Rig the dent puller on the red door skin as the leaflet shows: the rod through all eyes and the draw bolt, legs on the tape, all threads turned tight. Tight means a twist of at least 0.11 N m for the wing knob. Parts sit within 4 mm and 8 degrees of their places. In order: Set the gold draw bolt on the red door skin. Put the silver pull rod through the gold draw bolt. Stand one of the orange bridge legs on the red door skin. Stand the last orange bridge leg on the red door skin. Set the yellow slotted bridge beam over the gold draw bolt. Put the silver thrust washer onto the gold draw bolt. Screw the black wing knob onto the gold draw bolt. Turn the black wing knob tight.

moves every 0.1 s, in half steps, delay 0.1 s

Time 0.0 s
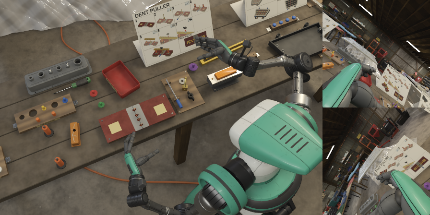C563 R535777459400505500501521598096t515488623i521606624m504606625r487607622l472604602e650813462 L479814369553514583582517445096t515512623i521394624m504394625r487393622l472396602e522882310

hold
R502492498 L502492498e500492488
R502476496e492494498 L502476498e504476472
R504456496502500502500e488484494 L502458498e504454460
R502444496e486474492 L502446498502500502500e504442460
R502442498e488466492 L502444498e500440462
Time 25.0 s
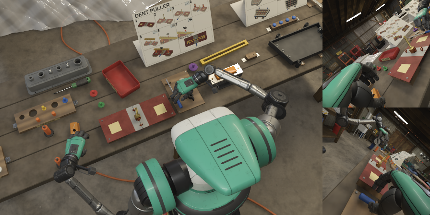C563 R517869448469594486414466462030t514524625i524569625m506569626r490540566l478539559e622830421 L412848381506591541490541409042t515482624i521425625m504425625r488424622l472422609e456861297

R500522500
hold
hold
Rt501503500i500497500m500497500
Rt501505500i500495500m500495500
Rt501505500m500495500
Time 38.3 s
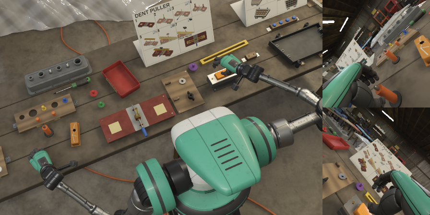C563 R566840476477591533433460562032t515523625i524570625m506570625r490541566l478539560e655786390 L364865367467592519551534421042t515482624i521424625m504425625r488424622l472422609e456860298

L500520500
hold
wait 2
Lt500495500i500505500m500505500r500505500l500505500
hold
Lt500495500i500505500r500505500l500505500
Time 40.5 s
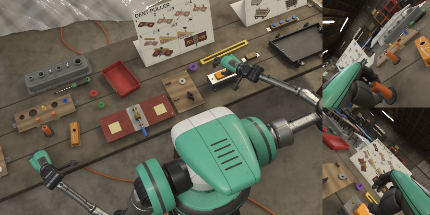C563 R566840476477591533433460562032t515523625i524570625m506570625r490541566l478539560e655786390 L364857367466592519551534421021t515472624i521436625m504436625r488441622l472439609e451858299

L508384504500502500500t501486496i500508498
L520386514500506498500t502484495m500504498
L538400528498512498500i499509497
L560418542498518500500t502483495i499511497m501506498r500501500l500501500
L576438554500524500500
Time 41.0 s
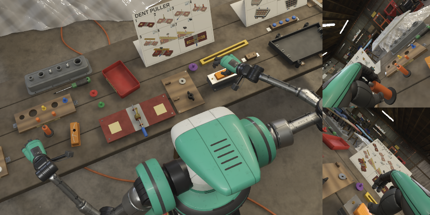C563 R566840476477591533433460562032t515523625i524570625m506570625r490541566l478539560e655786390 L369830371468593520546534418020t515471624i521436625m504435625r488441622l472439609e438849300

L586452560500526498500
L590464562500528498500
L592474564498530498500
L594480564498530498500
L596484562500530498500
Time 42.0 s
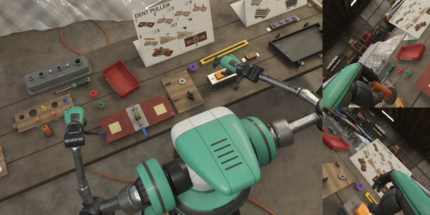C563 R566840476477591533433460562032t515523625i524570625m506570625r490541566l478539560e655786390 L415818402482594530503531405020t516471624i521436626m504436625r488442622l472440609e428841310

L602500554500530498500
L604502552502532498500
L604502550502530498500
L606504548500530498500
L606508548500530498500
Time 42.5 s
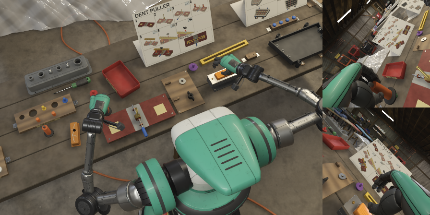C563 R566840476477591533433460562032t515523625i524570625m506570625r490541566l478539560e655786390 L441818415491594533479531407020t516471624i521436626m504436625r488442622l472440609e425838321

L606512546500530496500e514512566
L606516544502530496500
L608522543500530498500
L606528540500530498500
L602536538500528498500
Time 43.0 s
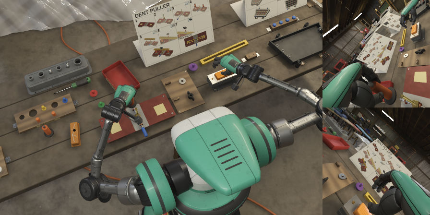C563 R566840476477591533433460562032t515523625i524570625m506570625r490541566l478539560e655786390 L468822426500594533456530415020t516471624i521436626m504436625r488442622l472440609e429841337

L600546536502526498500
L592562532502524498500
L578578528500522498500
L558592520500516498500
L536600514502510498500
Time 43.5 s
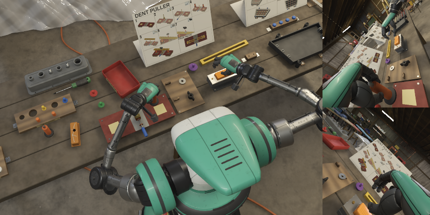C563 R566840476477591533433460562032t515523625i524570625m506570625r490541566l478539560e655786390 L491837434508595531440530426020t516471624i521436626m504436625r488442622l472440609e438847343

L516592506
L504572502500502500500
L500544500
L500520500
hold
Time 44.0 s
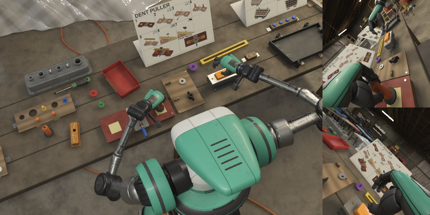C563 R566840476477591533433460562032t515523625i524570625m506570625r490541566l478539560e655786390 L494855436509595531438530428020t516471624i521436626m504436625r488442622l472440609e440852336

hold
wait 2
L502506500504500500500
L506512500506500502500
L504516500
L502514500
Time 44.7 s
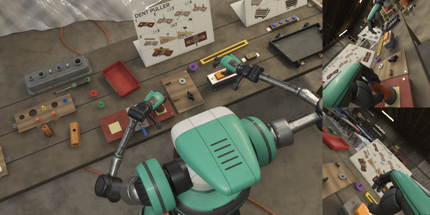C563 R566840476477591533433460562032t515523625i524570625m506570625r490541566l478539560e655786390 L495857436509594534437531429020t516471624i521436626m504436625r488442622l472440609e441853335

L500510500
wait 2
Lt501492498i499506498m500503499
Lt501500500i500501500m500501500
Lt500501500i500499500m500499500r500499500l500499500
Lt500501500i500498500m500498500r500498500l500498500
Lt500501500i500498500m500497500r500497500l500497500
Lt500502500i500497500m500497500r500496500l500496500
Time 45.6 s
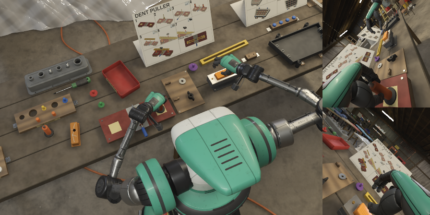C563 R566840476477591533433460562032t515523625i524570625m506570625r490541566l478539560e655786390 L495859436509594534437531429025t516474624i521434626m504434625r488440622l472438609e441853334

Lt500509500i500491500m500492500r500487500l500490500
L500500500m500492500r500489500l500489500
Lr500490500l500488500
Lt500502500r500494500
hold
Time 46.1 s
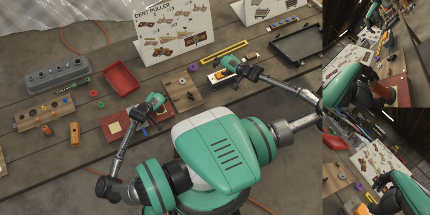C563 R566840476477591533433460562032t515523625i524570625m506570625r490541566l478539560e655786390 L495859436509594534437531429042t515482624i521425626m504425625r488426622l472424609e441853334

hold
L500488500e504502506
L500468500
L492442498500498500500
L480420494500496500500
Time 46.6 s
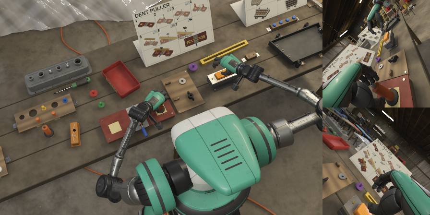C563 R566840476477591533433460562032t515523625i524570625m506570625r490541566l478539560e655786390 L494853436509594534438531428042t515482624i521425626m504425625r488424622l472423609e441853336

L458414490500490500500
L434422486502484500500
L412438482502478500500
L402454480502476500500
L396466478500474500500e472482458
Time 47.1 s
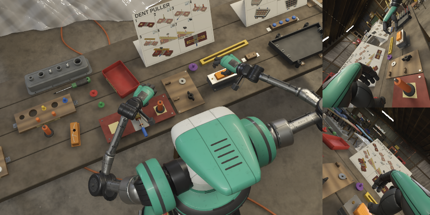C563 R566840476477591533433460562032t515523625i524570625m506570625r490541566l478539560e655786390 L477836432504593536449533421042t515482624i521425626m504425625r488424622l472423609e433846334

L396474478500474500500
L394480478500474502500
L392484477502474502500
L392488479502474502500
L392492479502474500500
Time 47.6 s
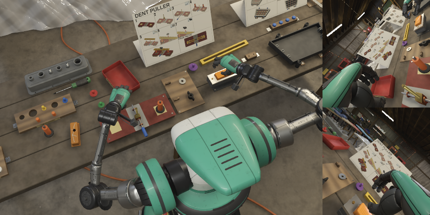C563 R566840476477591533433460562032t515523625i524570625m506570625r490541566l478539560e655786390 L450831427495593537467534412042t515482624i521425626m504425625r488424622l472423609e427842321

L392494477502472500500
L392496477502472502500e498496462
L392498477502474502500
L392500479500474502500
L390500479500472500500
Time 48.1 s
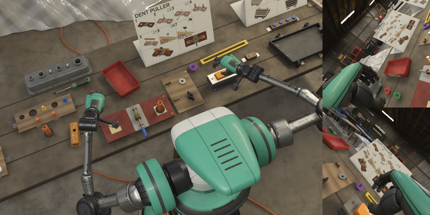C563 R566840476477591533433460562032t515523625i524570625m506570625r490541566l478539560e655786390 L423830421487592536488535407042t515482624i521425626m504425625r488424622l472423609e427840312

L392502479502472500500
L392504477502472502500
L392506477502474502500
L390510479502474502500
L392512479502474500500
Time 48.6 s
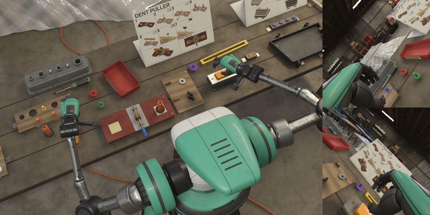C563 R566840476477591533433460562032t515523625i524570625m506570625r490541566l478539560e655786390 L395831416478592534510536407042t515482624i521425626m504425625r488424622l472423609e427839308

L394516480502472500500
L394520480502472502500
L396530480502474502500
L400540482502474502500
L414556484502478502500
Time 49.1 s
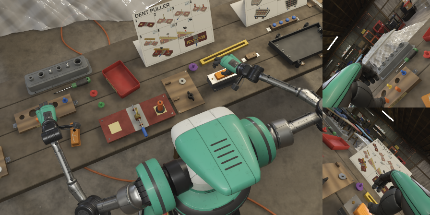C563 R566840476477591533433460562032t515523625i524570625m506570625r490541566l478539560e655786390 L369838410471591529530538413042t515482624i521425626m504425625r488424622l472423609e426839309

L434572490500484502500
L460574494500490502500
L484562498
L498542500
hold
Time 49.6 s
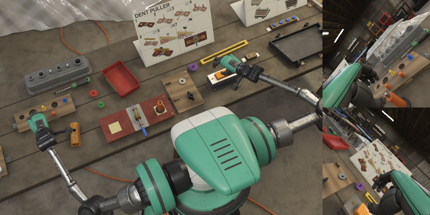C563 R566840476477591533433460562032t515523625i524570625m506570625r490541566l478539560e655786390 L359853408468591527537538415042t515482624i521425626m504425625r488424622l472423609e429843309

hold
hold
L500500500
L500504500
L500518500500500498500
L500534500
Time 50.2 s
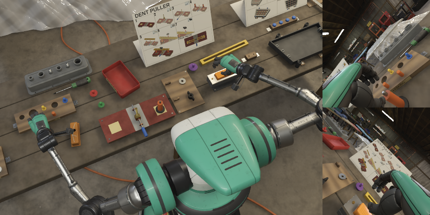C563 R566840476477591533433460562032t515523625i524570625m506570625r490541566l478539560e655786390 L359855408468591527537538415042t515482624i521425626m504425625r488424622l472423609e430843309

L500546500
L498550500
L500546500
L500536498
L500520500
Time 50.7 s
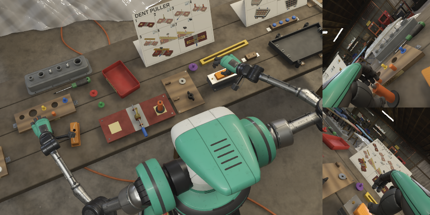C563 R566840476477591533433460562032t515523625i524570625m506570625r490541566l478539560e655786390 L359866408469591527537538415042t515482624i521425626m504425625r488424622l472423609e432846309

L500506500
hold
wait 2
Lt500496500i500504500m500503500r500503500l500503500
Lt500494500i500506500m500505500r500505500l500505500
Li500506500m500505500r500505500
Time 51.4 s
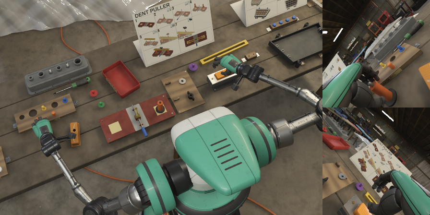C563 R566840476477591533433460562032t515523625i524570625m506570625r490541566l478539560e655786390 L359867408469591527537538415036t516479624i521428626m504427625r488427622l472425609e432847309

Lt499495500i500506500m500505500r500505500l500505500
Lt499496500i500506500m500505500r500505500l500505500
Lt500496500i500506500m500505500r500505500l501505500
Lt500496500i500506500m500505500r500505500l501506500
Lt500501500i500502500m500503500r500505500l500506500
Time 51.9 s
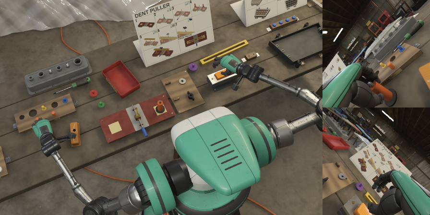C563 R566840476477591533433460562032t515523625i524570625m506570625r490541566l478539560e655786390 L359867408469591527537538415024t515474625i521436626m504434626r488434622l473433609e432847309

Lt501494498i499504498m500501499r500506500l500506500
L500500500500500498500t501487496i499507497m500502498
L500498500t502481495i499509497m500503498
L500486500t501483496m500504499
L500468500t501485496
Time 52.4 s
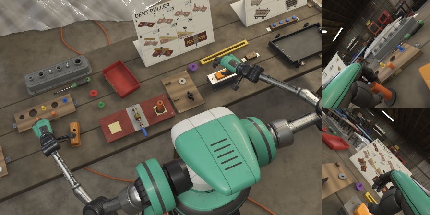C563 R566840476477591533433460562032t515523625i524570625m506570625r490541566l478539560e655786390 L359867408470591527538537415021t515471624i521436625m504434625r488440622l473439609e432846309

L500442500t501485496i500511497m500506499r500501500l500501500
L504422500m500507498r500502500
L524412500500506500500
L548414500500512500500
L578436500498520500500t501483495m501505498l500501500e500494484
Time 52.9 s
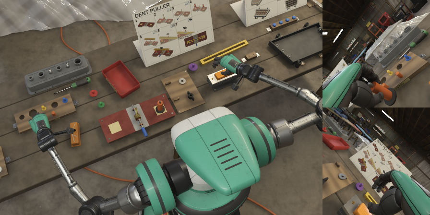C563 R566840476477591533433460562032t515523625i524570625m506570625r490541566l478539560e655786390 L363849408470591528535538414020t515471624i522438625m504435625r488442622l473440609e429842308

L598458500498524498500
L610478503498528498500
L612486505498528498500
L612492505496530498500
L614496505496530496500
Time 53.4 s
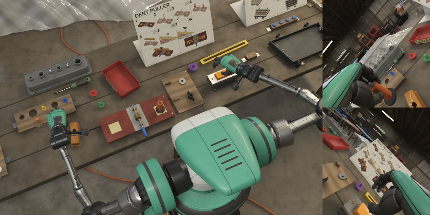C563 R566840476477591533433460562032t515523625i524570625m506570625r490541566l478539560e655786390 L389842409477592532515536408020t515471624i522438625m504435625r488442622l473441609e432843303

L614500503498530496500
L614502503498528496500
L612506503498528498500
L612508505498530498500
L612516505498530498500
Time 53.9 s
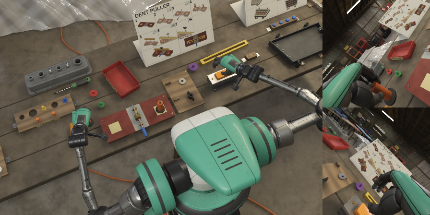C563 R566840476477591533433460562032t515523625i524570625m506570625r490541566l478539560e655786390 L418843410487593535493534406020t515471624i522438625m504435625r488442622l472441609e435846299

L610522505496528496500
L598536502496526496500
L582546502498522498500
L550552500
L522546500500506498500
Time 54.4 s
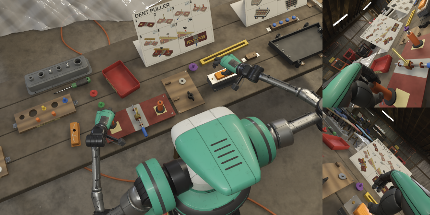C563 R566840476477591533433460562032t515523625i524570625m506570625r490541566l478539560e655786390 L440852411495594535475533409020t515471624i522438625m504435625r488442622l473441609e439849297

L504528500
hold
hold
hold
L500506498500500504500
L498512498502500506500
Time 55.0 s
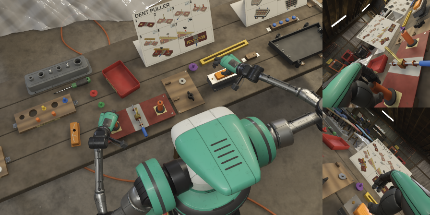C563 R566840476477591533433460562032t515523625i524570625m506570625r490541566l478539560e655786390 L441856411495594535474533409020t515471624i522438625m504435625r488442622l472441609e440849296

L500516500
L500514500
L500510500
hold
hold
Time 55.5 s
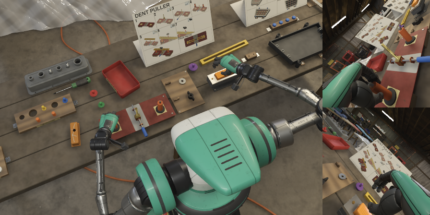C563 R566840476477591533433460562032t515523625i524570625m506570625r490541566l478539560e655786390 L440859411494593536474533409020t515471624i522437625m504435625r488442622l472441609e442850295

Lt501491498i499505499m500503499
Lt501500500i500501500m500501500
Lt500501500i500499500m500499500r500499500l500499500
Lt500502500i500499500m500498500r500498500l500498500
Lt500502500i500498500m500498500r500497500l500497500
Lt500503500i500497500m500497500r500496500l500496500
Lt500508500i500489499m500492500r500491500l499488500
Lr500485500l500487500
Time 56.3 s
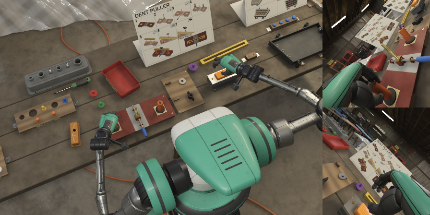C563 R566840476477591533433460562032t515523625i524570625m506570625r490541566l478539560e655786390 L440859411494593536474533409028t515475624i522434626m504431625r488438622l472437609e442850295

Ll500489500
Ll501493500
hold
hold
L500490500
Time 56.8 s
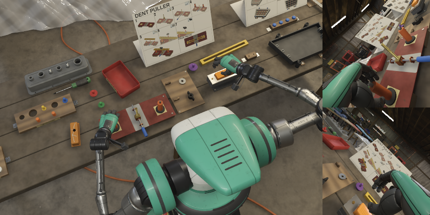C563 R566840476477591533433460562032t515523625i524570625m506570625r490541566l478539560e655786390 L440859411494593536474533409042t515482624i522424625m504425625r488424622l473422610e442850295

L500476500
L500456500
L500440500e478490522
L500438500e476488524
L500448500e480488520
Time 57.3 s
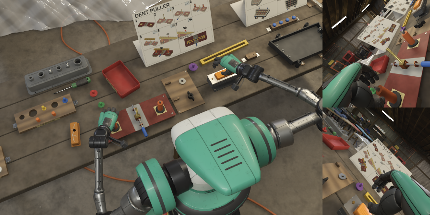C563 R566840476477591533433460562032t515523625i524570625m506570625r490541566l478539560e655786390 L440849411494593536474533409042t515482624i522424625m504425625r488424622l473422610e438848298

L500466500e486490512
Le494496506
hold
hold
hold
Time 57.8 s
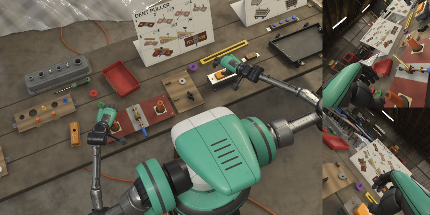C563 R566840476477591533433460562032t515523625i524570625m506570625r490541566l478539560e655786390 L440844411494593536474533409042t515482624i521424625m504425625r488424622l473422610e436847300

Li499500501
Lt500503501i499496502m500504498r500501500
Lt500512501i497486502m500518487r500514494l501506499
Lt500523500i496479500m501530468r501530477l503524491
Lt500526498i495476497m502525458r502533457l506538470
Lt500520497m502513464r503520454l505530458
Lt500510498m501503484r502505470l503514463
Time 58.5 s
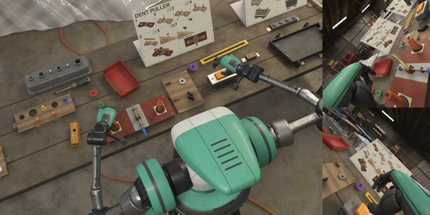C563 R566840476477591533433460562032t515523625i524570625m506570625r490541566l478539560e655786390 L440844411494593536474533409067t515509624i516397625m506456582r490460581l478460582e436847300

Lm500502493r500500487l501502481
Li500499500m500500496r500500495l501500495
Ll501499496
R500498504500502500500t500498500i500503500m500503500 L500496500t500497501i499502501
R504488516498504500500t500494500i500507500m500507500 L504478502498498500500t500492501i499507501
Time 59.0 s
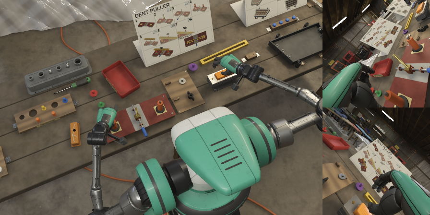C563 R566840476477591534433460562033t515523625i524570625m506571625r490541566l478539560e655786390 L440844411494593536474533409071t515512623i515396624m506456574r490460566l479461561e436847300

R510478534494506498500 L514460510498496500500t500489501i499512501l500500499
R520476566486510498500 L538452532496492498500t500488500i500513499
R528482592480514498500 L564456554494488496500t500490498i500512493e464480594
R531490610478516500500 L580466572492482496500t500489492i501512485e475488624
R533494616478518498500 L588478578490480496500t501487483i501510484e497500640
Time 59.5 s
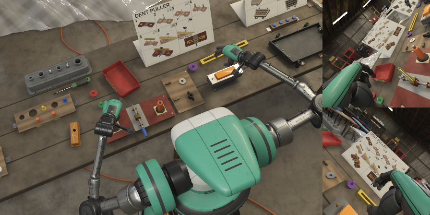C563 R571836493481595524439469573045t515517625i524577625m506577625r490541566l478539560e651795400 L451834420493595531482529406043t515494622i515416618m506456574r490460566l479461560e428843317

R535502616476518498500 L590486578490480494500t501490485i500503493e519504644
R533508612476518498500 L590488576492482494500t500496492i501502496
R532526606478518498500 L590490576492482494500t499500500i500501499
R530546600482518496500 L592494576492482496500t499497501i501505497m500500499r500500499l500500498
R526572584486514496500 L592496576492482496500t500499499i500501500m500500501r500500499l500500499
